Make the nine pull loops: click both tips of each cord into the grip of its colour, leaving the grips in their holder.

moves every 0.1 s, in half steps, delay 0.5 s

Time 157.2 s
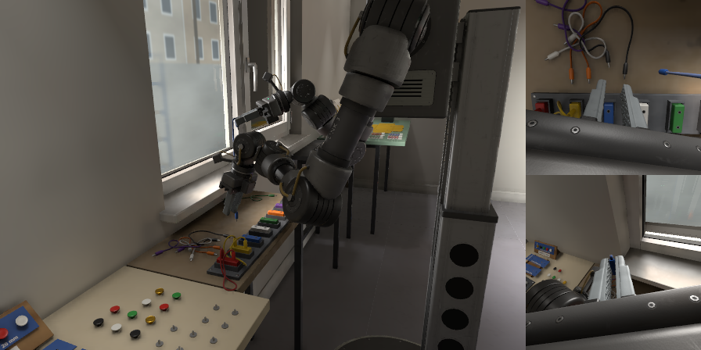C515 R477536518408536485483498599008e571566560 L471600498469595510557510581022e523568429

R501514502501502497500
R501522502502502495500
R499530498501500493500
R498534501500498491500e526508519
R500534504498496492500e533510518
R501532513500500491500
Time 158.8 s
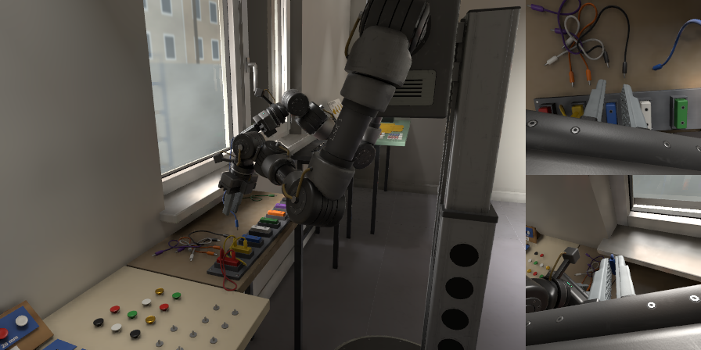C515 R476554528416554491488499599008e580570557 L471600498470595512568512572022e527569431

R500558538500510482500e506504489 L501502506496534502500
R500546529500506485500 L501500502496524502500
R499534522499504489500 L500500500498512501500
R501522513499502494500 L498500501500506500500
hold
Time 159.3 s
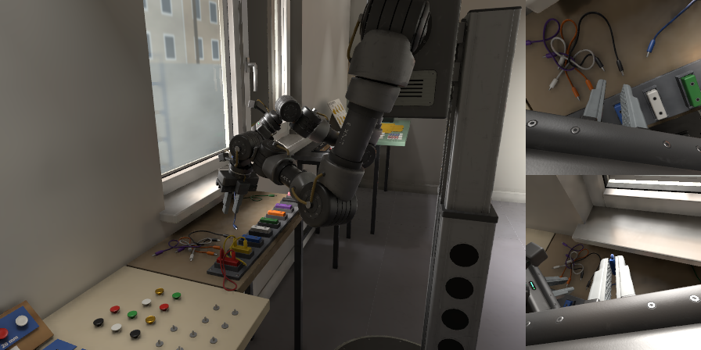C515 R475567539425566500498497600008e580570559 L471600500474595517589516543022e535571436

hold
hold
hold
hold
hold
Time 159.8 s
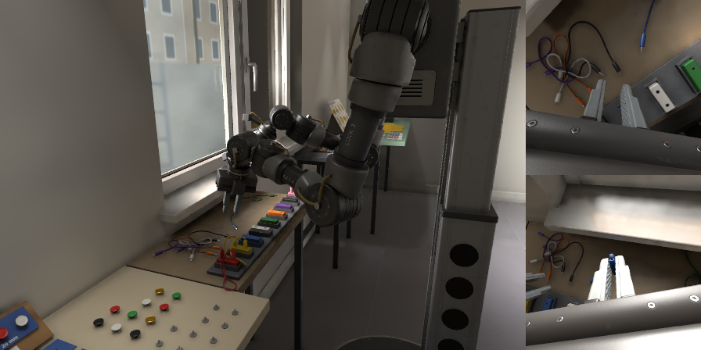C515 R475577545432573503502497600008e581571554 L471601500477595520595517528022e537572439

R498498501
hold
hold
hold
hold
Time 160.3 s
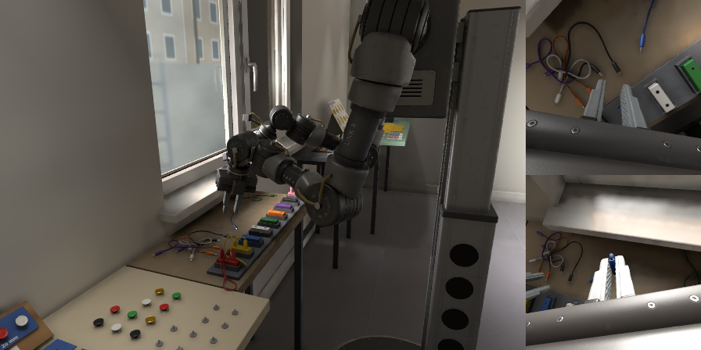C515 R475577545432573503502497600008e581571555 L471601500477595520594517528022e537572439

hold
hold
B500500498
B500500486
B500500468
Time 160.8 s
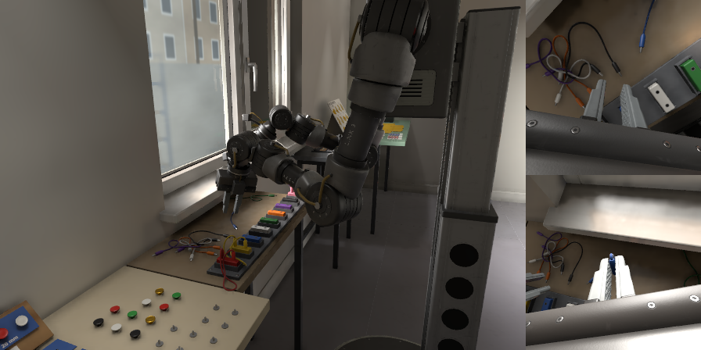C515 R475577545432573503502497600008e581571555 L471601500477595520594517528022e537572439

R502500504 L502498504 B500500453
B500500449
B500500455
B500500470
hold
